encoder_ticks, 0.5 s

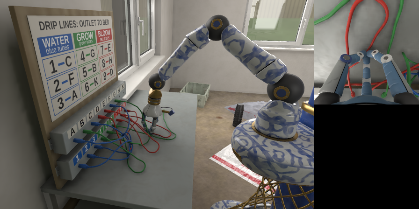R joints 52 49 29 98 -37 34 -45, 509 -264 17, 13 -5 -99, 75 66 7, 0, tips 0 -8 147, 7 4 148, -6 4 148. Torso joints 513. Base. Camera 632 582 529, -17 -90 -40, -98 18 0
2640,2609,2374,3164,1629,2432,1540,0,0,-8,147,7,4,148,-6,4,148,513,0,0,2048

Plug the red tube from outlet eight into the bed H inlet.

2622,2593,2346,3169,1651,2432,1615,7,0,11,139,-15,-8,134,16,-9,134,513,0,0,2048
